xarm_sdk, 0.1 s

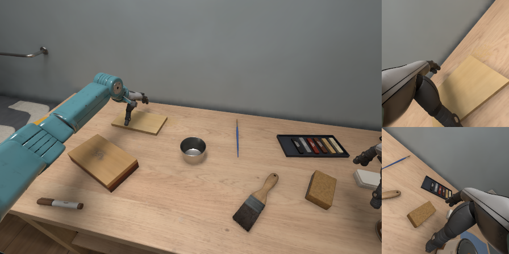R 500 -261 164, 0 0 -100, 100 0 0, 96, tips 15 -12 123, 21 106 124, 4 106 125. L 626 480 55, 0 8 -100, -100 -8 -1, 96, tips 15 34 109, 21 -127 109, 4 -127 111. Base. Head 22 41. Camera 132 31 532, 70 28 -66, 37 -93 0
right.set_servo_cartesian([499.8, -261.3, 164.3, 180.0, 0.0, 90.0])
right.set_gripper_position(850)
right.move_thumb(15.0, -12.0, 123.1)
right.move_index(21.2, 105.6, 124.2)
right.move_middle(4.1, 106.3, 125.3)
left.set_servo_cartesian([625.8, 480.2, 54.5, -179.6, 4.5, -85.6])
left.set_gripper_position(850)
left.move_thumb(14.7, 33.6, 109.1)
left.move_index(21.4, -126.6, 109.4)
left.move_middle(3.6, -127.4, 110.5)
base.move(0.0, 0.0, 0.0)
head.move(21.9, 41.4)

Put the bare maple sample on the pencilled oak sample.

left.set_servo_cartesian([627.1, 479.7, 44.5, -179.6, 4.4, -85.6])
left.move_thumb(14.7, 30.6, 111.1)
left.move_index(20.4, -126.6, 109.4)
left.move_middle(4.6, -127.4, 110.6)
base.move(-0.2, -0.1, 0.0)
